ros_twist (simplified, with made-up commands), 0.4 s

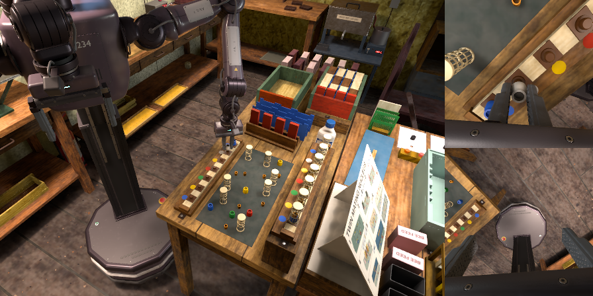R 443 -12 495, 0 0 -100, 0 -100 0, 110. L 203 461 65, 0 0 -100, -24 -97 0, 20. Base. Camera 986 46 864, -66 33 -68, 43 90 2

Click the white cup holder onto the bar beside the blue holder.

right_twist: {linear: {x: 0.000, y: 0.000, z: 0.000}, angular: {x: 0.00, y: 0.00, z: 0.00}}
right_gripper: {position: 0.110}
left_twist: {linear: {x: 0.000, y: 0.000, z: -0.028}, angular: {x: 0.00, y: 0.00, z: 0.00}}
left_gripper: {position: 0.010}
cmd_vel: {linear: {x: 0.000, y: 0.000}, angular: {z: 0.000}}
